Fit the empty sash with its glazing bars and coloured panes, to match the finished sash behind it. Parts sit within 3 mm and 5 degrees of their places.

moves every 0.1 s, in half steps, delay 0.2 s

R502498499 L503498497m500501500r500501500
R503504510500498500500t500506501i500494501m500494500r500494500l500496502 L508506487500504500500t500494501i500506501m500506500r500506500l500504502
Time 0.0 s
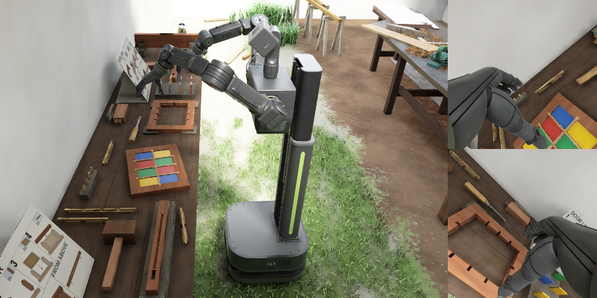C534 R456702737500600500400500494081t513490603i518589604m503590605r489590602l476588586e549648765 L425683632500600500600500506081t513510603i518411604m503410605r489410602l476412586e497637574

R503512528500494500500t500511501i500489501m500488500r500488500l500491504 L519516469500508500500t500489501i500511501m500512500r500512500l500509504
R504524560500490500500t500511501i500487501m500488500r500488500 L537532440500516500500t500489501i500513501m500512500r500512500
R506538591500484500500t500512500i500489500m500488500r500489500 L555548409500524500500t500488500i500511500m500512500r500512500
R506550618500480500500t500511500i500489500m500488500r500488500l501493503 L570562385500532500500t500488500i500511500m500512500r500512500l501507503e558538362
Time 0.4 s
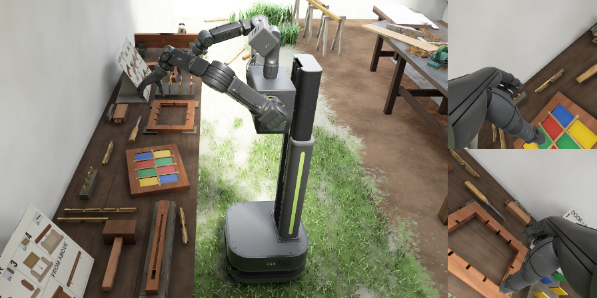C534 R456703739500600499400500492071t513497605i518580606m503582605r490582602l476582589e550649766 L426685630500600500600500504071t513503605i518419606m503419605r490418602l476418589e498637572

R507558634502478499500t500512500i500489500m500488500r500488500l501489502 L579572372500536500500t500489500i500510500m500511500r500511500l501511502e572554351
R508562642503476501500t500512500i500489500m500489500r500489500 L583576366500538500500t500489500i500505500m500503500r500506500e585568351
R507564647503476501500t500511499i500496499m500498499r500495500l500492500 L584578364499540498500t500499500i500501500m500501500r500501500l500503500e595586356
R508564649503476501500t500499500i500498500m500498500l499500500 L584578362499540498500t500498500i500503500m500502500r500501500l500502500e604600366
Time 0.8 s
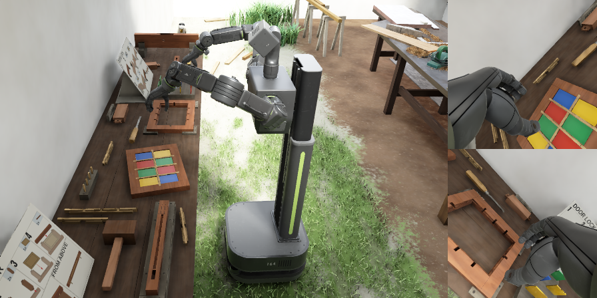C534 R457711757500600499402500482044t513511605i518567606m503567605r490567602l477571592e553658770 L436694613499600500599501488044t513490605i518433606m503432605r490432602l477429592e505642553

R508564649502476499500t500501500i500498500m500498500r500498500l500496500 L584578364499540498500t501485497i500511498m500507499e611622376
R507562645502476499500t501510498i500493499m500496499l500496500 L584578364499538498500t500499500i500501500m500502500l500502500e619636393
R507560639502478499500t502526493i500485497m500493498 L584580362499538498500i500498500e627640413
R506550616502482499500t500503500i500498500m500499500 L583580360499538498500e633632436
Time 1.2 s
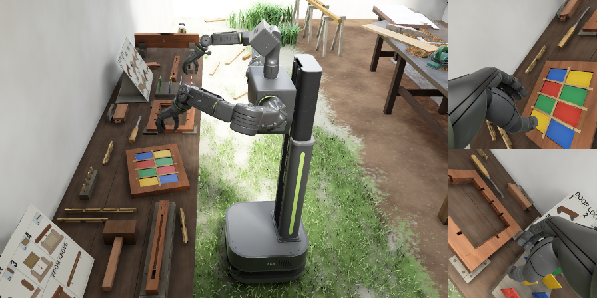C534 R457721780500600499405499469035t513515604i518562605m503563605r490563602l477566592e552668774 L449706592499600500594501467030t513481604i518439605m503436605r490434602l477432592e521657531

R507538588503486501500t499492502i500505501 L584580362499540498500
R506524557 L581576367499540498500
L580574369499538498500
R504502511502498499500 L568564386500532500500
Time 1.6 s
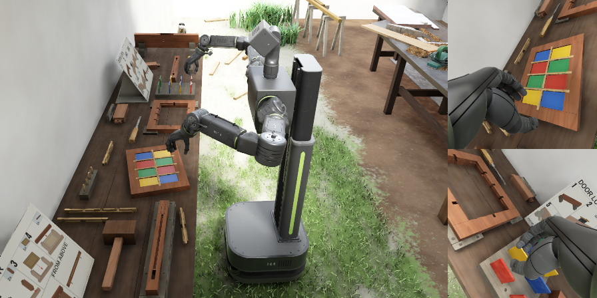C534 R458729798500600499408499460025t513522604i518559605m503561605r490562602l477564592e544678776 L461718571500600500586501448039t513486605i518435605m503435605r490434602l477432592e541678519

L553550411500524500500
L536534442499516498500
L519518469
R500500500
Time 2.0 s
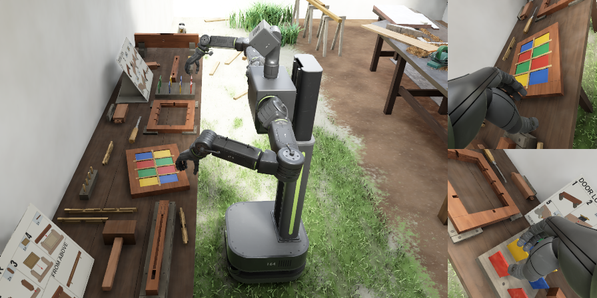C534 R458729800500600499409500458031t512518605i518561605m503561605r490562602l477564592e542680776 L471728554499600501576501435039t513486605i518435605m503435605r490434602l477432592e558693518

hold
hold
hold
hold
hold
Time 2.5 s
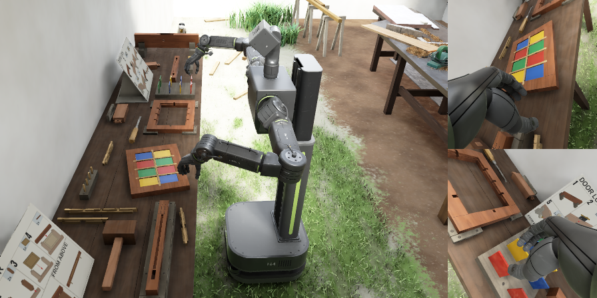C534 R458730801500600500409500459031t512518605i518561605m503561605r490562602l477564592e542680776 L473729551500600500574500433039t513486605i518435605m503435605r490434602l477432592e560695518

R504498499 L502498499
R504496501 L503498497
hold
hold
R502498499
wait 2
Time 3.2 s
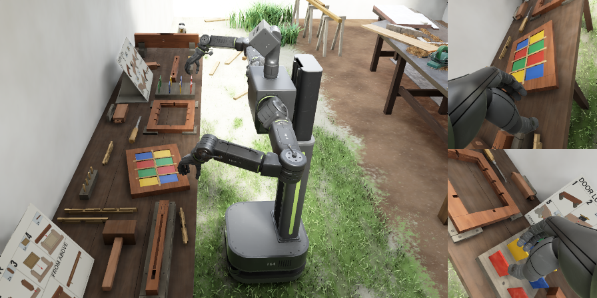C534 R458729801500600500409500459031t512518605i518561605m503561605r490562602l477564592e542680776 L473729551500600500574500433039t513486605i518435605m503435605r490434602l477432592e560695518

B500500501
B500503508
B501509521
B501516535
B501521548
B501525560
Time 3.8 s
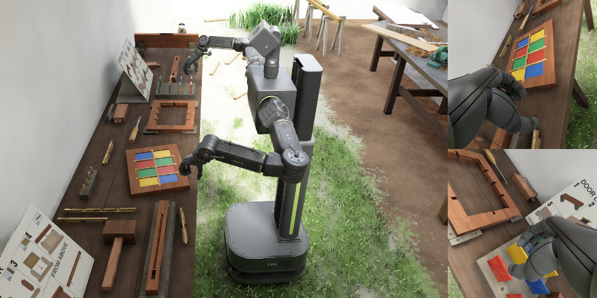C534 R455730797500600499410500456031t512518605i518561605m503561605r490562602l477564592e539680774 L475729548500600500576499435039t513486605i518435605m503435605r490434602l477432592e563695517

B501529569
L503498501 B501532575
B501534578
B500534579
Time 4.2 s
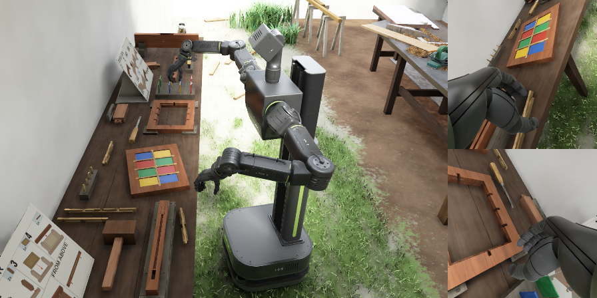C534 R433729767500600499418500442031t512518605i518561605m503561605r490562602l477564592e520680758 L493729524501600500585500448039t513486605i518435605m503435605r490434602l477432592e585695508

B500533577
B501530572
B501527564
B501523554
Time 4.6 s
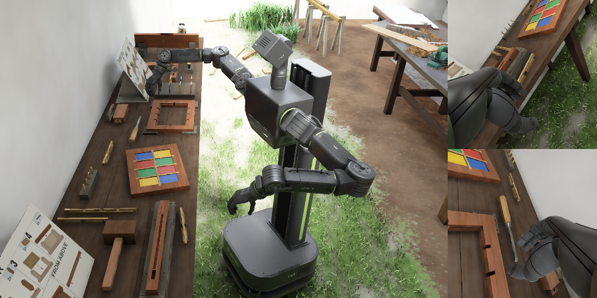C534 R411729721500600500433500426031t512518605i518561605m503561605r490562602l477564592e498680731 L523729497500600500595500468039t513486605i518435605m503435605r490434602l477432592e617695502

B501518542
B501512528
B500506514
B502502509
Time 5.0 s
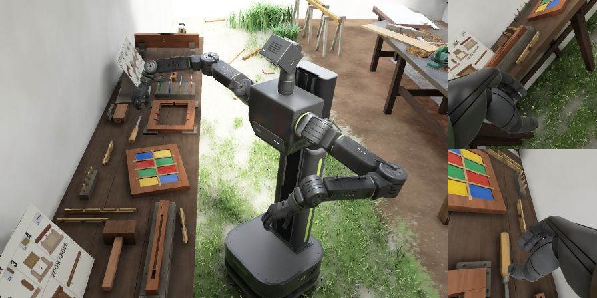C534 R402729685500600500446500416031t512518605i518561605m503561605r490562602l477564592e486680709 L549729482500600501599500484039t513486605i518435605m503435605r490434602l477432592e640695502

B507502516
B513504530
L501502496500500500500 B518507544
L502504493 B523509556
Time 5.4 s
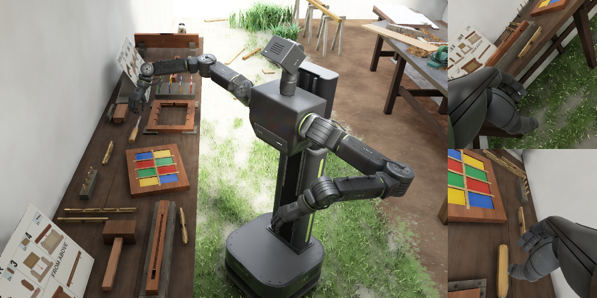C534 R400729677500600499449500414031t512518605i518561605m503561605r490562602l477564592e482680704 L555729480500600500599500488039t513486605i518435605m503435605r490434602l477432592e645695503

B527511566
B530513573
B531514578
B532514579
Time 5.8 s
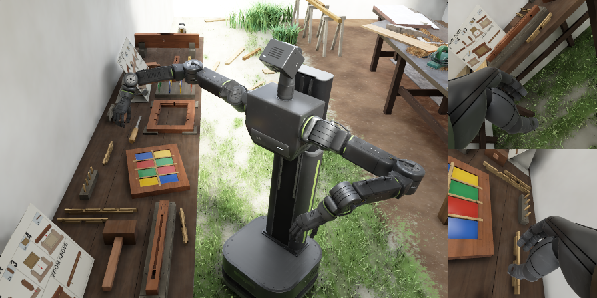C534 R387729641500600500463500407031t512518605i518561605m503561605r490562602l477564592e465680680 L570729470500600500600500503039t513486605i518435605m503435605r490434602l477432592e656695506

B531513578
B530513573
B527511567
B523510557
